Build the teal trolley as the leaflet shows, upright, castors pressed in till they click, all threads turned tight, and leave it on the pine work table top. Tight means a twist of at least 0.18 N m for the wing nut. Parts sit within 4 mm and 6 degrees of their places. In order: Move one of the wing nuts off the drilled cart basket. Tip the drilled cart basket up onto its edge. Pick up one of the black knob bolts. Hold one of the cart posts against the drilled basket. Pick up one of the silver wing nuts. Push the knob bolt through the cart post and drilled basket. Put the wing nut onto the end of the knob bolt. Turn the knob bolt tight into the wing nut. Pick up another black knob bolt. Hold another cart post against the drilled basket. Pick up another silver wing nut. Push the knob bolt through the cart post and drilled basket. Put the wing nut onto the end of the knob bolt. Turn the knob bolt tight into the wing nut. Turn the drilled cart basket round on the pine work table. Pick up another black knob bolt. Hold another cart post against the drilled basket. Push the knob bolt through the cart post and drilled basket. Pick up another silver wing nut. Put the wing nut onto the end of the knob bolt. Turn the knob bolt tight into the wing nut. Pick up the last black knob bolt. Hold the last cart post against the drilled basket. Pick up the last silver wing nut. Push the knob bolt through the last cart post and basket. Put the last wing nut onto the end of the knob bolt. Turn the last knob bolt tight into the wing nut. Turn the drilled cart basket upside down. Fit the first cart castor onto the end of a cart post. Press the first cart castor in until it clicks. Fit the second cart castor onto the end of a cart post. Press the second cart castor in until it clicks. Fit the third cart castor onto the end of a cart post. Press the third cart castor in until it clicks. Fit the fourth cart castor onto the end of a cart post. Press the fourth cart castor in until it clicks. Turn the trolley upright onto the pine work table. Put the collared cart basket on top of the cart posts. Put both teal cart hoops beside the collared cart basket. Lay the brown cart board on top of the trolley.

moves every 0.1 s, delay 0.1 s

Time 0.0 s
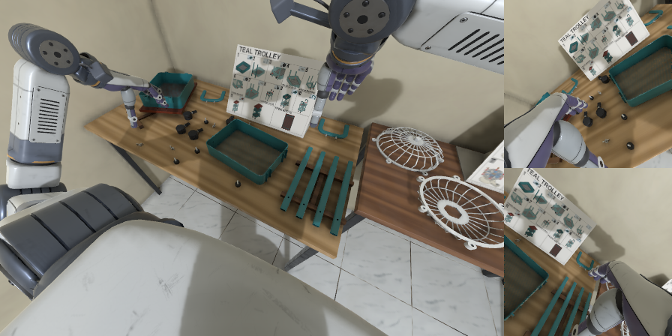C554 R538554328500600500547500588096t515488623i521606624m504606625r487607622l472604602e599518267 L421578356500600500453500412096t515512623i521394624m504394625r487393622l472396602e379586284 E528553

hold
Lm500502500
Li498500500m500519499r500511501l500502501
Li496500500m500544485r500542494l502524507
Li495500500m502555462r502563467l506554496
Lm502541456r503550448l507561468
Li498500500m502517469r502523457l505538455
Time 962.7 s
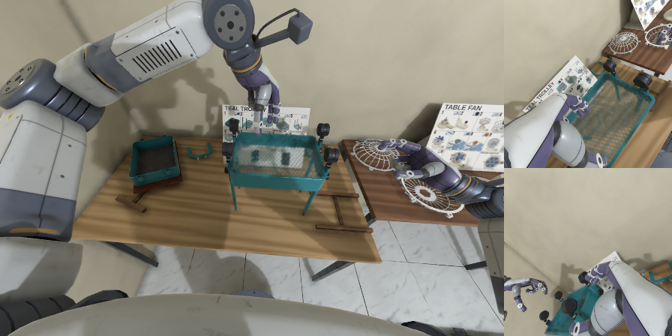C550 R589578321400500508508486599076t515501624i524592626m506592626r490540566l479539560e619609217 L507561334505596471452477415076t515499625i524408625m506408625r491460565l478461559e416536314 E505549

R492509508516500499500 L483504501495515491500
R491510508517500499500 L485505500497515491500e480518493
R491510509517500498500 L486505500498515490500
R491510509517500498500 L486505499498515490500
R491510509516500499500 L487505499499514490500
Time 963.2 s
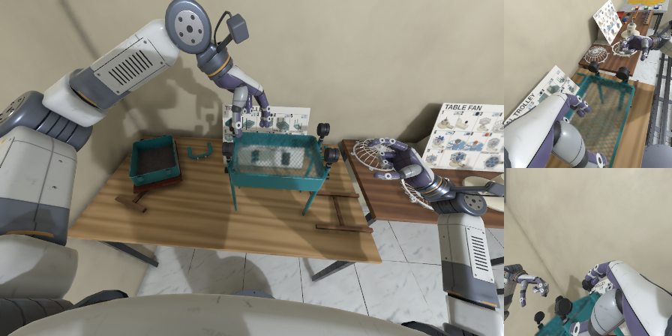C550 R584584326400500508507453588076t515501624i524592626m506592626r490540566l479539560e605622229 L498564334512592462425484436076t515499625i524408625m506408625r491460565l478461559e403549310 E505549

R492511509516500499500 L488505498500514489500
R492511509517500499500 L488506498500513488500
R492511509517500499500 L488505498501513488500
R492511509517500498500 L488504498501513488500
R492512508517500498500 L488504497501513487500
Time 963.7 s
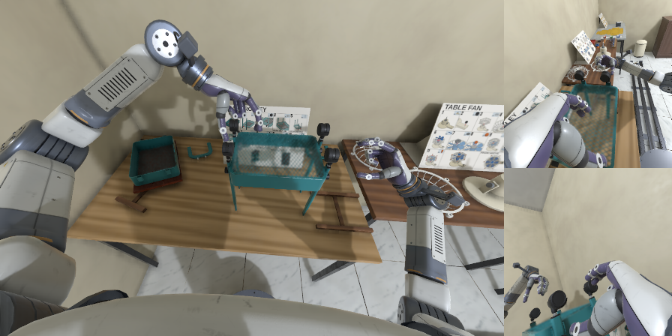C550 R580589331400500508506430571076t515501624i524592626m506592626r490540566l479539560e595627238 L492566333521589459410501455076t515499625i524408625m506408625r491460565l478461559e397559306 E505549

R492512508517500499500 L488505497501512486500
R493511508517500499500 L486504498502511486500
R493510508516500498500 L486504498502511485500
R493510508516500498500 L486504498502511485500e491517488
R494510507517500499500 L485504498502510484500e492517488
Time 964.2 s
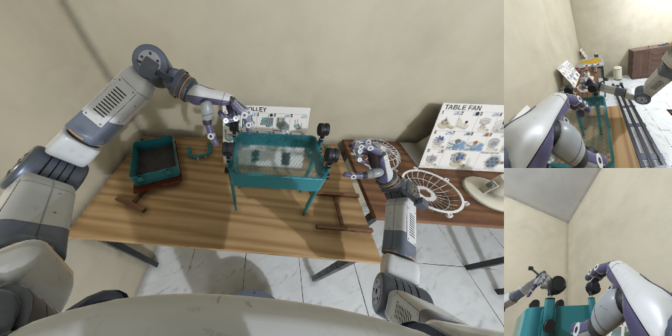C550 R576595335400500508504411545076t515501624i524592626m506592626r490540566l479539560e587628250 L486568331535583456407527476076t515499625i524408625m506408625r491460565l478461559e392570300 E505549

R494509506517500499500 L485504499503509483500
R494508505516500498500 L485506500503508484500
R494508504517500498500 L485507501502507484500
R493508504516500498500 L485507501502506483500
R490506504513500499500 L486508502502504482500
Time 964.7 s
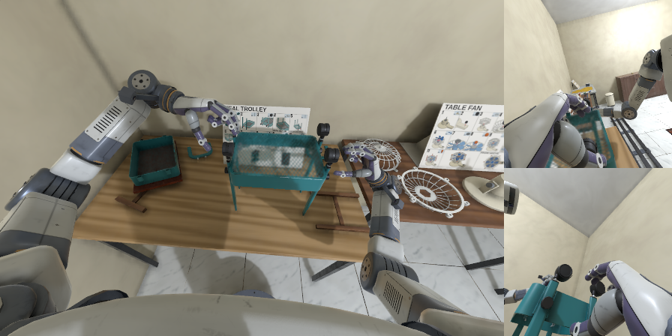C550 R572600338400499508502401514076t515501624i524592626m506592626r490540566l479539560e584625262 L478570331553572454417556492076t515499625i524408625m506408625r491460565l478461559e389580294 E505549

R487504503510500499500 L486509503502503482500
R483502502506499499500 L487511504502502482500
R482501502503499499500 L488513505502501482500
R486500502 L490515506502499483500e513530489
R490500501 L491517507502498483500e519534489
